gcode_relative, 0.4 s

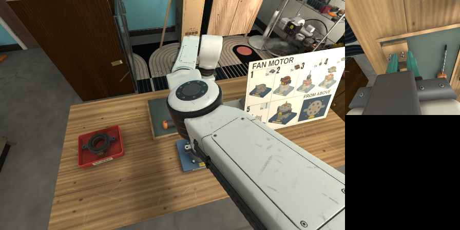R 956 -46 57, 0 0 -100, -100 -4 0, 21. Base. Head -12 56. Camera 512 181 577, 55 -11 -83, -20 -98 0

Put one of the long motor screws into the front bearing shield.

G91 G1 X0.4 Y-0.1 Z-0.9 A0.0 B0.0 C0.0 S0.0
